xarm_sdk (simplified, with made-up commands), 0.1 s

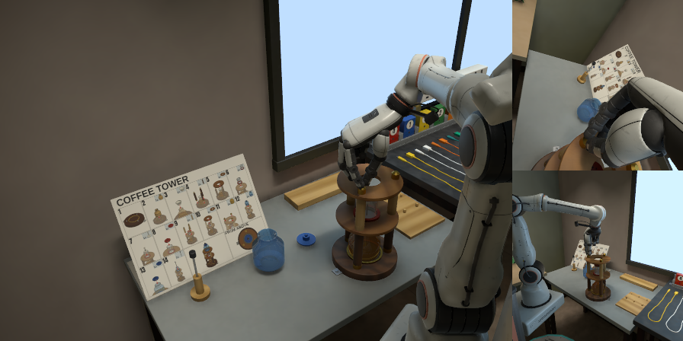R 371 -194 319, -1 0 -100, 77 64 0, 0, tips 22 58 176, 34 72 178, 9 72 178, -14 57 92, -30 56 83. Base. Camera -84 663 935, 59 -62 -52, -75 -66 -7
arm.set_servo_cartesian([371.4, -193.5, 318.6, -179.7, -0.4, 129.6])
arm.set_gripper_position(0)
arm.move_thumb(21.6, 58.3, 176.1)
arm.move_index(33.6, 72.4, 177.8)
arm.move_middle(8.8, 72.0, 177.6)
arm.move_ring(-13.7, 57.4, 91.7)
arm.move_little(-30.3, 55.8, 82.7)
base.move(0.0, 0.0, 0.0)

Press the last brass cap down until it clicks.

arm.set_servo_cartesian([370.4, -193.4, 313.4, -179.7, -0.3, 129.6])
arm.move_thumb(21.7, 60.4, 176.1)
arm.move_index(33.5, 70.5, 177.7)
arm.move_middle(8.8, 71.1, 177.5)
arm.move_ring(-13.7, 57.3, 87.8)
arm.move_little(-29.2, 56.7, 78.7)
